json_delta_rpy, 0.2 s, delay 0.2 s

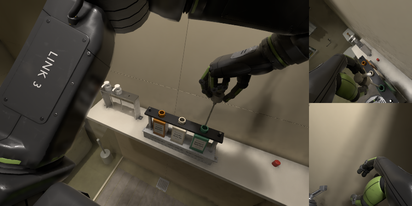R 436 -168 690, 26 5 -96, 95 16 26, 52, tips 15 13 124, 24 81 126, 6 80 125, -10 40 66, -21 39 59. L 416 -3 305, 1 0 -100, -20 -98 -1, 24, tips 15 -27 124, 24 -67 125, 6 -65 125, -10 -43 56, -22 -42 51. Base. Head 25 44. Camera 98 33 536, 66 30 -69, 42 -91 0

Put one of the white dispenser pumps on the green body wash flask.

{"left": {"position": {"x": -1.2, "y": -0.3, "z": -7.5}, "rotation": {"roll": 0.1, "pitch": -0.7, "yaw": 0.0}, "grip": 0.09}}
